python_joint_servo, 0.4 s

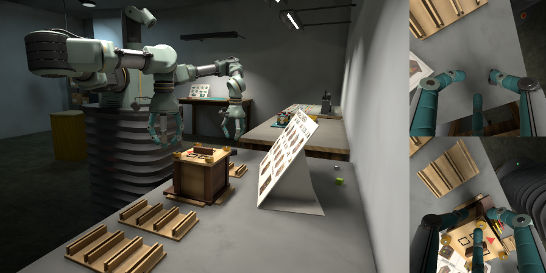R joints 105 62 -99 132 -117 107 95, 363 -277 196, 0 0 -100, -49 87 0, 36, tips 0 -26 146, 23 13 146, -23 14 146. L joints 108 50 -121 124 -114 82 -128, 404 244 118, 0 0 -100, -100 -8 0, 48, tips 0 32 146, 28 -16 146, -28 -16 147. Torso joints 416. Base. Camera 809 -923 387, -42 88 -22, 90 44 1
right.servo_j([1.827, 1.088, -1.723, 2.305, -2.038, 1.876, 1.663])
right.gripper.move(0.036)
right.move_thumb(0.000, -0.026, 0.146)
right.move_index(0.023, 0.013, 0.146)
right.move_middle(-0.023, 0.014, 0.146)
left.servo_j([1.877, 0.877, -2.109, 2.165, -1.985, 1.435, -2.233])
left.gripper.move(0.048)
left.move_thumb(0.000, 0.032, 0.146)
left.move_index(0.028, -0.016, 0.146)
left.move_middle(-0.028, -0.016, 0.147)
torso.move(0.416)
base.move(0.000, 0.000, 0.000)

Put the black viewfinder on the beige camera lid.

right.servo_j([1.827, 1.088, -1.724, 2.303, -2.038, 1.876, 1.661])
right.move_thumb(0.000, -0.025, 0.146)
right.move_middle(-0.023, 0.013, 0.146)
left.servo_j([1.831, 1.054, -2.239, 2.165, -2.092, 1.334, -2.532])
left.move_middle(-0.027, -0.016, 0.147)
